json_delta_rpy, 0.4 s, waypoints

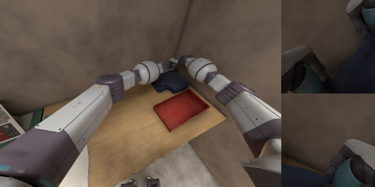R 975 -419 79, 21 2 -98, 96 15 21, 5, tips 22 35 152, 29 59 153, 7 61 154. L 907 -253 68, 20 -1 -98, -98 -7 -20, 4, tips 23 -36 152, 30 -60 154, 6 -61 154. Base. Camera 156 -9 696, 64 -7 -77, -12 -99 0

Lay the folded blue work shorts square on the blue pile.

{"right": {"position": {"x": 0.6, "y": 0.1, "z": -0.3}, "rotation": {"roll": 0.0, "pitch": -0.1, "yaw": 0.0}, "grip": 0.39, "thumb": {"thumb_x": -0.1, "thumb_y": -11.6, "thumb_z": 0.9}, "index": {"index_x": 1.3, "index_y": 31.4, "index_z": 0.4}, "middle": {"middle_x": -1.3, "middle_y": 30.3, "middle_z": 0.4}}, "left": {"position": {"x": 0.9, "y": 0.2, "z": -0.7}, "rotation": {"roll": 0.1, "pitch": -0.2, "yaw": -0.1}, "grip": 0.42, "thumb": {"thumb_x": -2.0, "thumb_y": 15.8, "thumb_z": 0.6}, "index": {"index_x": -0.3, "index_y": -32.4, "index_z": 0.2}, "middle": {"middle_x": -0.7, "middle_y": -29.9, "middle_z": 0.9}}, "base": {"forward": -0.1, "left": -0.1, "turn_left": 0.0}}
